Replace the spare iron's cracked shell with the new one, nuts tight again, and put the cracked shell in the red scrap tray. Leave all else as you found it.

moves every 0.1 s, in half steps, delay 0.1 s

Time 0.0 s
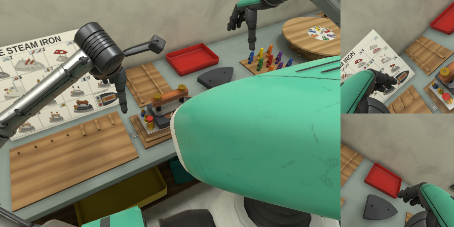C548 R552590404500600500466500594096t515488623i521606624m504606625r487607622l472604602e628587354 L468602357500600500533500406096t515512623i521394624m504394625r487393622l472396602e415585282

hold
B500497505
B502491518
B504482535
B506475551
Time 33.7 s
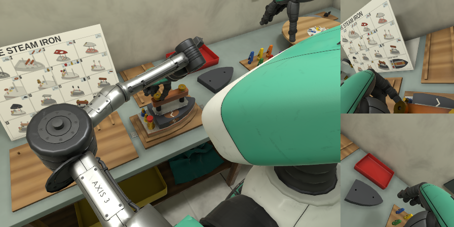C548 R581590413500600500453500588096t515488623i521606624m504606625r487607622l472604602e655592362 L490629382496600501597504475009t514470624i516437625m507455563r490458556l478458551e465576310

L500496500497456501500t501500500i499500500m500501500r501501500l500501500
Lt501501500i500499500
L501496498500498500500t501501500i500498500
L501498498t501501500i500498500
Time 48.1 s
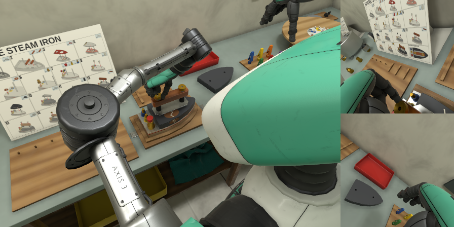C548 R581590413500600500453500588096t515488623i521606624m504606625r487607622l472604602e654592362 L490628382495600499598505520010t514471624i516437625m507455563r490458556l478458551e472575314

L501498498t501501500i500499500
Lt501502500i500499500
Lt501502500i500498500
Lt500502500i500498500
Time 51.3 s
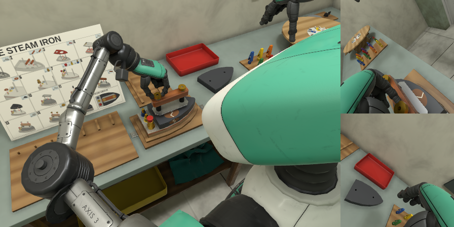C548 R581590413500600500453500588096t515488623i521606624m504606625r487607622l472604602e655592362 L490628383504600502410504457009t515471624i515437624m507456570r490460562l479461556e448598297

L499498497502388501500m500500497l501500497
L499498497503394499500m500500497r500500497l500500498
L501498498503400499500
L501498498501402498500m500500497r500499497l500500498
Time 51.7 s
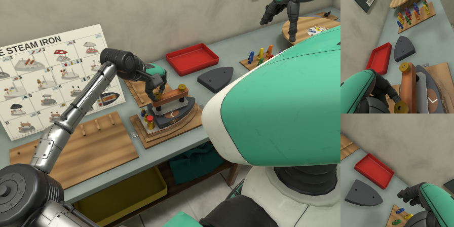C548 R581590413500600500453500588096t515488623i521606624m504606625r487607622l472604602e655592362 L490628382501600505464505407009t515470624i515436625m507456567r490460559l479461554e441592284

L501498498500400500500
L501498498500394500500m500500497l500499498
L503498499500386500500
L502496501500378500500t502486495i503516495m499499498r499499499
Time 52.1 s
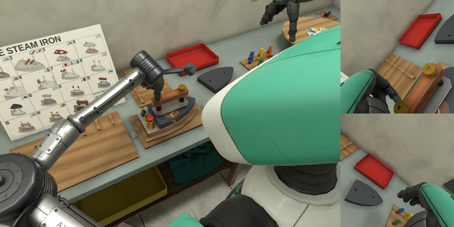C548 R581590413500600500453500588096t515488623i521606624m504606625r487607622l472604602e655592362 L490628382499600504528504404009t515470624i515436625m507456564r491459557l479460552e444585289

L500498500499374502500e569470589
L502498501499374502500l500499499
L503498499497374501500i502515495r500499499e599454587
L503498499497372501500e610438574
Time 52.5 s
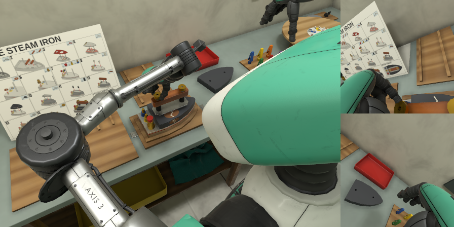C548 R581590413500600500453500588096t515488623i521606624m504606625r487607622l472604602e655592362 L490628382496600502596504472010t514471624i516437625m506455563r490458556l478459551e459579306

L501496498497374503500t503486496i501513496l500499500e608466567
L503496499497408501500t501493499i500506499
L501498498497456501500t499500500i500499500r500501500l500501500
Lt499501500i501499500l500501500
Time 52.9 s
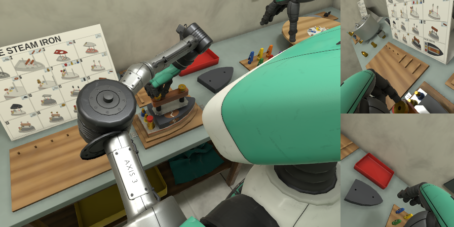C548 R581590413500600500453500588096t515488623i521606624m504606625r487607622l472604602e654592362 L490628382495600499597505524011t514471624i515436625m506455563r490458556l478458551e474576316

Lt500502500i501499500
L501498498i500498500
Lt500502500i500497500
hold
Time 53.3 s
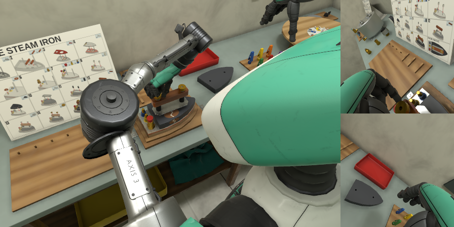C548 R581590413500600500453500588096t515488623i521606624m504606625r487607622l472604602e654592362 L490628382495600498597506524015t514474624i516433625m506455563r490459556l478459551e474576316

Lt500502500m500501502r500500502l501500501
Lt501502500i500498500m500501506r500501503l501502503
L500500500500502500500t501502500i499498500r500501507l501501505
L500500500501536498500m500500506e479478482
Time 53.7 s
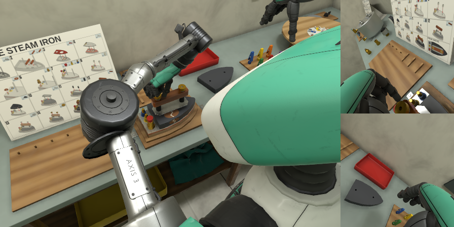C548 R581590413500600500453500588096t515488623i521606624m504606625r487607622l472604602e654592362 L490628382495600498597506522018t515476624i516431625m506456568r490460561l479461555e474576316

Re501496498 L500500500501584498500m500500502l500500502e451448451
L501498498500616500500m500500502r500500502l500500502
L499498496500624500500m500500502r500500502
L499498497500626500500r500500502
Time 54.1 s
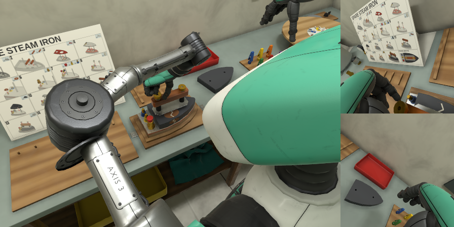C548 R581590413500600500453500588096t515488623i521606624m504606625r487607622l472604602e655592362 L490628382495600502584505445018t515476624i515430625m506456571r490460564l478461557e461569304

L498498499500626500500m500500502r500500502l500500502
R500500500 L500498500503622499500m500500502e423528412
L500498500503616499500m500500502
L498498499501608498500m500500502l501500501
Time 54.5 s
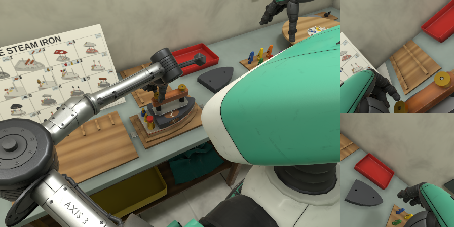C548 R581590413500600500453500588096t515488623i521606624m504606625r487607622l472604602e655592362 L490628382498600504523504403018t515476624i515430625m506457573r490460566l478461559e446574287

L497500501501600498500
L497500503501596498500
L497500503501594498500
L499498504501594498500e502576526
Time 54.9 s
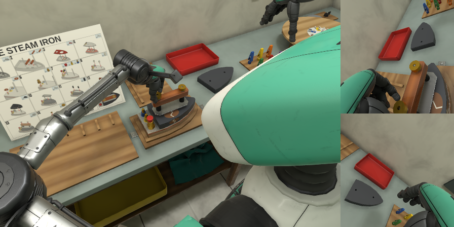C548 R581590413500600500453500588096t515488623i521606624m504606625r487607622l472604602e655592362 L490628382501600504448504414018t515476624i515430625m506457574r490460566l479461559e441584283

L499500504501596498500t500498500i499501500e517592548
L499504502499606497500t500496500i500507500
L499502502499610497500i500509500
L502500501499576497500t500496500i500504500
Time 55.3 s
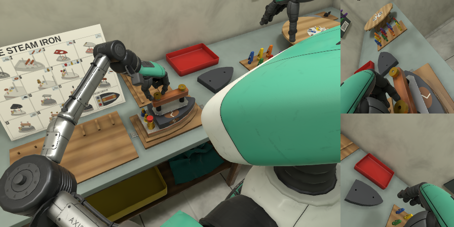C548 R581590413500600500453500588096t515488623i521606624m504606625r487607622l472604602e655592362 L490628383504600503407505463013t515473624i515434626m506457574r490460566l479461559e448598296

L503500499t500497500i500499500
Lt500499500i500503500
L499498497500500500500t501493498i502510497m500500498r500500498l500500499
Lt502487496i503517495m500500497r500500497l500500497
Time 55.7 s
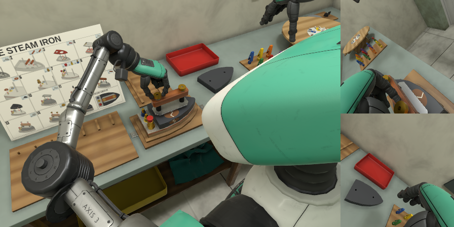C548 R581590413500600500453500588096t515488623i521606624m504606625r487607622l472604602e655592362 L490628383505600502403506476011t515472624i515436626m506456574r490460566l479461559e450598299

Lt502485495i503518494m500500497
L500498500500492500500t501485496m500500497r500500497l501500497
L498498499499450502500m500500497r500500497l501499498
L499498497499406502500t502484496m500500497l501499498
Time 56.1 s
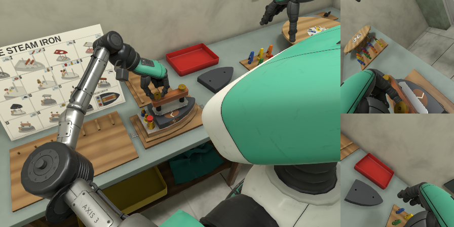C548 R581590413500600500453500588096t515488623i521606624m504606625r487607622l472604602e655592362 L490628383504600502411504455009t515471624i516438625m506456569r490460561l479460555e448598297

L499498497502388501500i502515495m500500497r500500497l500500498e450472419
L499498497503392499500
L499498497503398499500i502516495m500500497r500499497l500500498
L501498498503402499500
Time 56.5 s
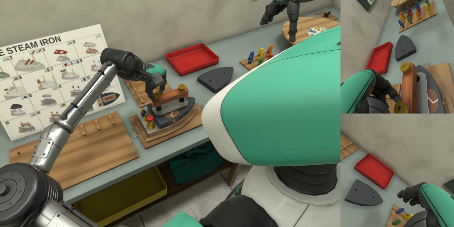C548 R581590413500600500453500588096t515488623i521606624m504606625r487607622l472604602e655592362 L490628383501600504466505406009t515470624i516437625m506456566r491460559l479460553e441591284

L501498498502402501500i502517494m500500497l500499498
L501498498500394500500r499499498
L503498499500384500500
L503498499500378500500t502486496m500499498r500499499l500499499
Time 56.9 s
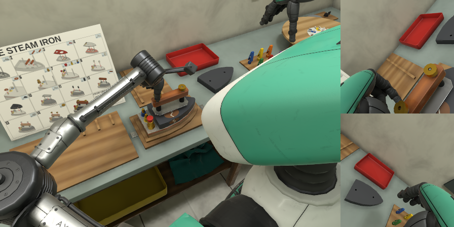C548 R581590413500600500453500588096t515488623i521606624m504606625r487607622l472604602e655592362 L490628382499600504541504409009t515470624i516437625m506456564r490459557l478459552e444584289

L503496499499374502500
L503498499499374502500r500498499e586476595
L504498499497374503500e602450586
L503498499497374501500e610442574
